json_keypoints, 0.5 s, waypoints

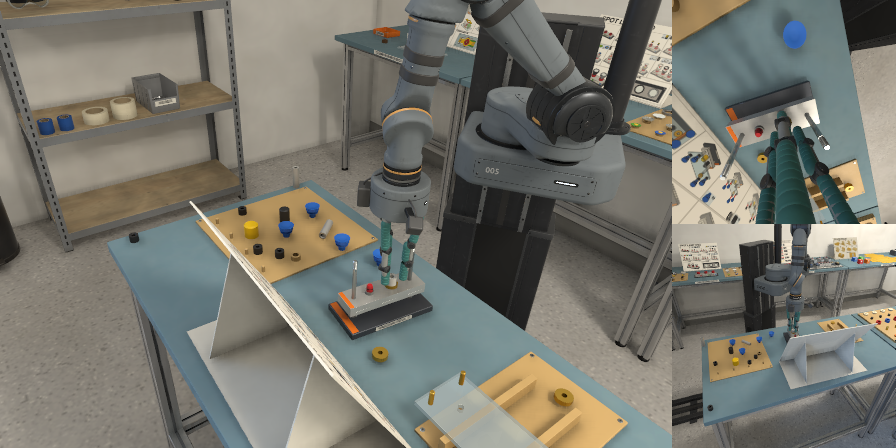R 324 -159 79, 0 0 -100, -96 27 0, 28. Base. Camera 1089 20 678, -79 -30 -54, -37 93 2
{"arm": {"points": [323.3, -159.1, 199.3, 346.7, -165.8, 79.4, 300.4, -153.0, 79.2]}, "base": [0.0, 0.0, 0.000]}

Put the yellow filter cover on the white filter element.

{"arm": {"points": [317.7, -177.5, 250.0, 341.0, -184.0, 130.0, 294.8, -171.2, 129.9]}}
